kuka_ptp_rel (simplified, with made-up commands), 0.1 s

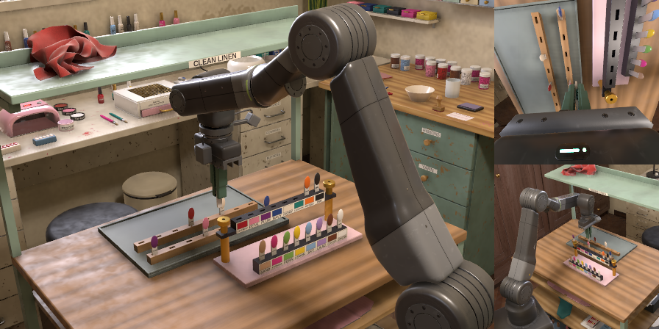R joints -27 38 69 0 73 100, 585 195 134, 0 0 -100, -96 -28 0, 5. Torso joints 406. Base. Camera -573 523 706, 87 -29 -39, -33 -94 -3

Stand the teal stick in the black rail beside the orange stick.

PTP_REL {A1 2.11, A2 -1.58, A3 2.04, A4 0.01, A5 -0.46, A6 -2.11}
GRIP(0.3)
